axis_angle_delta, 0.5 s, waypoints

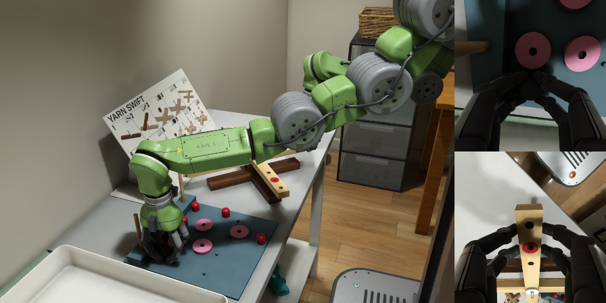R 367 -68 75, 15 12 -98, -65 76 0, 27, tips 18 -21 146, 18 21 146, -18 21 146, -18 -21 146. L 572 442 25, 0 0 -100, -100 -9 0, 7, tips 19 11 145, 18 -11 146, -18 -12 146, -18 12 146. Base. Camera 143 1050 703, 34 -80 -49, -93 -36 -5

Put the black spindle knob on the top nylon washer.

right position: 0.0 0.0 0.0; rotation: 0.99 -0.13 -0.04 0.1; gripper: 1.2; thumb: 0.0 1.2 -0.4; index: 0.0 -1.8 -0.6; middle: 0.0 -1.8 -0.6; ring: 0.0 1.8 -0.6
left position: -2.3 -3.7 2.5; rotation: 0.04 0.05 1.00 7.3; gripper: 0.0; thumb: -0.1 -1.1 -0.5; index: 0.0 1.8 -0.9; middle: 0.0 1.7 -0.7; ring: 0.0 -2.0 -0.9
base: 0.0 0.0 0.0
